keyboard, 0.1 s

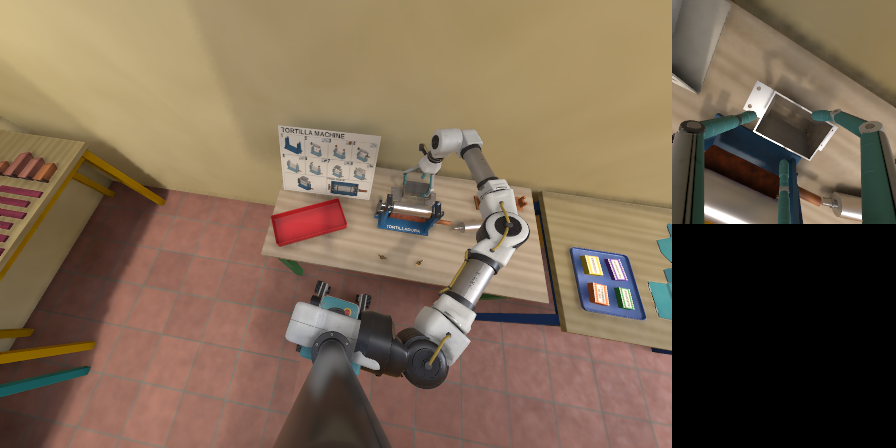R 369 907 542, -1 100 1, 99 1 -17, 96, tips 0 -54 199, 47 27 199, -47 28 199. Base. Camera 1018, 0 93 36, 100 0 0

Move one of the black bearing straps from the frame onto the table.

> a9 r17 s8 x21 thumb 0 4 0 index -4 -2 0 middle 3 -2 0
